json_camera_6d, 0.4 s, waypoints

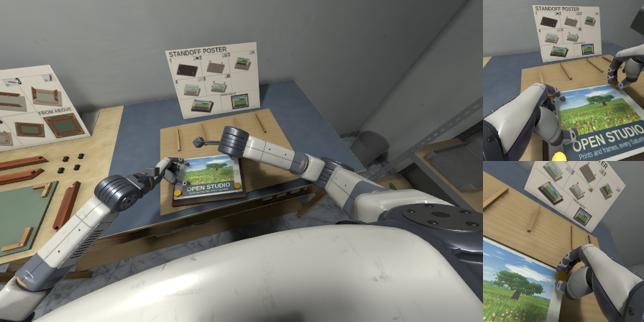R -35 -28 645, -1 56 83, 2 -83 56, 15, tips 14 30 124, 25 59 125, 5 62 125, -10 43 56, -22 42 51. L -206 48 596, 57 32 75, 22 82 -52, 38, tips 19 -9 124, 21 -88 126, 5 -36 72, -9 -34 63, -20 -35 59. Base. Head -15 56. Camera 585, 0 -56 -83
{"right": {"position": [-0.035, -0.028, 0.645], "rotation": [-1.000, -0.022, 0.007, 0.022, -0.831, 0.556], "gripper": 0.015, "thumb": [0.014, 0.030, 0.124], "index": [0.025, 0.059, 0.125], "middle": [0.005, 0.062, 0.125], "ring": [-0.010, 0.043, 0.056], "little": [-0.022, 0.042, 0.051]}, "left": {"position": [-0.206, 0.048, 0.596], "rotation": [0.787, -0.467, -0.402, 0.225, 0.825, -0.519], "gripper": 0.038, "thumb": [0.019, -0.009, 0.124], "index": [0.021, -0.088, 0.126], "middle": [0.005, -0.036, 0.072], "ring": [-0.009, -0.034, 0.063], "little": [-0.020, -0.035, 0.059]}, "base": [0.000, 0.000, 0.000], "head": [-0.262, 0.979]}

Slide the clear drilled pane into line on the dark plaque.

{"right": {"position": [-0.034, -0.029, 0.645], "rotation": [-0.998, -0.057, 0.034, 0.066, -0.827, 0.558], "gripper": 0.000, "thumb": [0.022, 0.064, 0.110], "index": [0.020, 0.041, 0.117], "middle": [0.005, 0.042, 0.116], "ring": [-0.011, 0.043, 0.056], "little": [-0.021, 0.042, 0.051]}, "left": {"position": [-0.207, 0.049, 0.597], "rotation": [0.790, -0.464, -0.401, 0.225, 0.827, -0.515], "gripper": 0.038, "thumb": [0.015, -0.009, 0.124], "index": [0.022, -0.088, 0.126], "middle": [0.005, -0.036, 0.072], "ring": [-0.009, -0.034, 0.064], "little": [-0.020, -0.035, 0.059]}, "base": [0.000, 0.000, 0.000], "head": [-0.263, 0.979]}
